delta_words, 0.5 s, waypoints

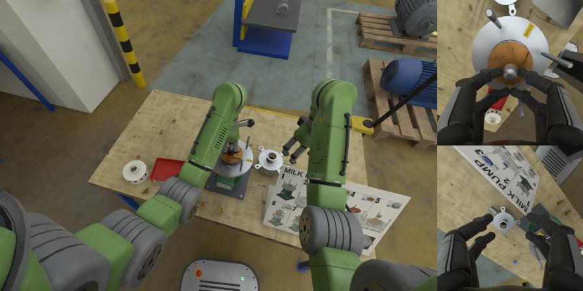R 273 595 371, 0 100 0, -88 0 -48, 54, tips 18 -35 147, 18 35 147, -18 35 146, -18 -35 147. L 31 652 431, 0 100 0, 19 0 -98, 24, tips 19 20 147, 18 -20 146, -18 -7 142, -18 7 142. Base. Head 6 56. Camera 1660, 0 83 56, 100 0 0

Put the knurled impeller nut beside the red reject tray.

R right 0 open 1t500500500i500500500m500500500r500499500 L right 7 down 1 away 13 cw 55 open 13t500506500i500494500m500483504r500517504 B500500500
